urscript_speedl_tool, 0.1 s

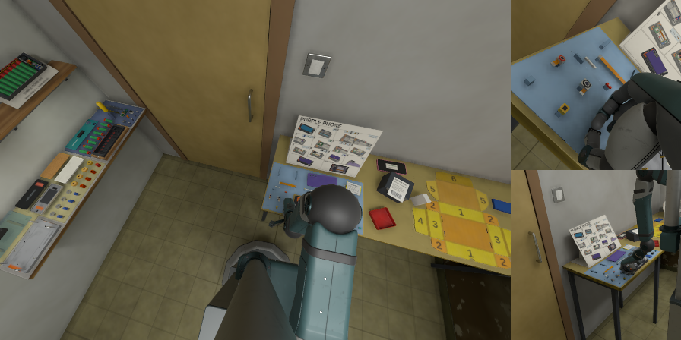R 157 901 177, 1 100 0, 18 0 98, 0, tips 18 34 106, 19 55 108, 6 44 71. Base. Head 100 66. Camera 908, 0 91 41, 100 0 0

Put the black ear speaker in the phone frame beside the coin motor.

speedl(in_tool([-0.003, 0.016, -0.072, 0.00, 0.00, 0.00]), a=5)
rq_move(253)
set_thumb([0.000, 0.000, 0.000])
set_index([0.000, 0.000, 0.000])
set_middle([0.000, 0.000, 0.000])
set_base([0.000, 0.000, 0.00])
set_head([0.00, 0.00])
